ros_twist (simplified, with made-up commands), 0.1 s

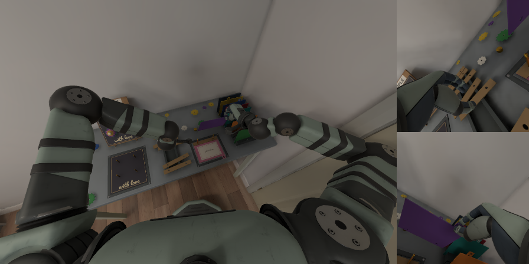R 500 -171 201, 36 28 -89, 93 -4 36, 0, tips 13 35 104, 15 44 105, 5 37 53, -8 36 46. L 472 91 71, 1 1 -100, -98 -22 -1, 29, tips 12 -19 105, 19 -60 106, 6 -60 106, -9 -34 55. Base. Head -6 57. Camera 124 -9 685, 53 -5 -84, -10 -99 0

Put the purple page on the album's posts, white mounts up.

right_twist: {linear: {x: -0.019, y: 0.030, z: -0.037}, angular: {x: 0.12, y: -0.44, z: 0.00}}
right_gripper: {position: 0.000}
right_thumb: {thumb_x: 0.000, thumb_y: 0.000, thumb_z: 0.000}
right_index: {index_x: 0.000, index_y: 0.000, index_z: 0.000}
right_middle: {middle_x: 0.000, middle_y: 0.000, middle_z: 0.000}
right_ring: {ring_x: 0.000, ring_y: 0.000, ring_z: 0.000}
left_twist: {linear: {x: -0.007, y: 0.060, z: -0.044}, angular: {x: 0.00, y: 0.00, z: 0.00}}
left_gripper: {position: 0.029}
left_thumb: {thumb_x: 0.000, thumb_y: 0.000, thumb_z: 0.000}
left_index: {index_x: 0.000, index_y: 0.000, index_z: 0.000}
left_middle: {middle_x: 0.000, middle_y: 0.000, middle_z: 0.000}
left_ring: {ring_x: 0.000, ring_y: 0.000, ring_z: 0.000}
cmd_vel: {linear: {x: 0.000, y: 0.000}, angular: {z: 0.00}}
head: {pan: 0.00, tilt: 0.00}
